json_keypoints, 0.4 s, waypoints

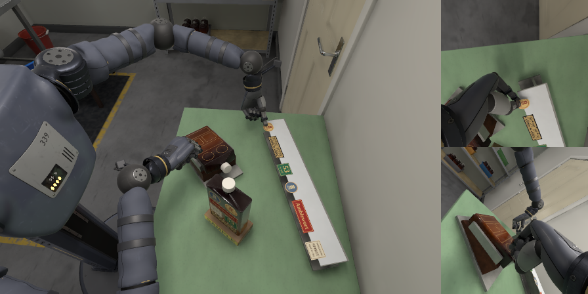R 379 156 137, 45 31 -84, 23 87 44, 0, tips 21 44 81, 17 48 125, 6 44 75, -10 40 66, -22 39 60. L 605 356 83, 43 -68 -59, 30 -51 80, 0, tips 14 -40 125, 17 -49 125, 6 -44 69, -10 -40 61, -21 -39 55. Camera 508 -240 726, -7 59 -80, 100 8 -3
{"right": {"points": [325.7, 119.7, 237.8, 376.9, 147.6, 132.5, 381.5, 165.0, 141.2], "thumb": [21.3, 44.1, 80.8], "index": [17.4, 47.9, 124.6], "middle": [5.8, 43.7, 74.7], "ring": [-10.3, 40.4, 66.5], "little": [-22.3, 39.2, 59.9]}, "left": {"points": [553.6, 437.4, 154.6, 608.1, 350.6, 91.4, 602.0, 360.8, 75.3], "thumb": [14.4, -39.7, 124.8], "index": [16.9, -49.2, 124.9], "middle": [6.2, -43.6, 68.7], "ring": [-9.5, -39.9, 61.2], "little": [-20.5, -39.2, 55.4]}}

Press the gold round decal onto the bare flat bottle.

{"right": {"points": [325.7, 119.8, 237.8, 376.9, 147.7, 132.4, 381.5, 165.1, 141.2], "thumb": [20.9, 43.9, 80.7], "index": [17.3, 47.9, 124.9], "middle": [6.2, 43.5, 74.8], "ring": [-10.2, 39.7, 66.8], "little": [-22.2, 38.5, 60.6]}, "left": {"points": [552.5, 435.8, 159.6, 607.8, 349.5, 96.4, 601.6, 359.6, 80.3], "thumb": [16.5, -56.1, 118.6], "index": [19.0, -36.7, 120.0], "middle": [6.2, -43.6, 64.8], "ring": [-9.4, -39.8, 57.4], "little": [-20.5, -39.2, 52.8]}}
